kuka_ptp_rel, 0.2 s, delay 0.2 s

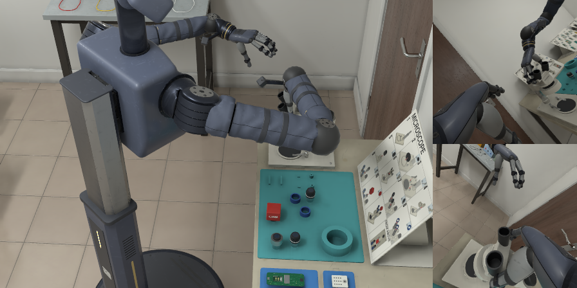R joints 70 48 -84 107 58 -51 23, 545 -128 989, 4 -4 -100, 74 67 0, 89, tips 14 -4 125, 24 100 126, 7 99 126, -10 43 56, -22 42 51. L joints 49 36 -49 70 129 -52 -82, 630 108 1030, 22 -61 -76, -20 74 -65, 96, tips 15 12 123, 21 -106 124, 4 -106 125, -13 -107 122, -28 -104 102. Torso joints 794. Base. Camera -678 -1184 2255, 48 57 -66, 75 -66 -3

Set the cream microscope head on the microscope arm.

R: PTP_REL {A1 -0.54, A2 -0.28, A3 -0.16, A4 -0.39, A5 -0.63, A6 0.43, A7 0.14}
R: GRIP(74.1)
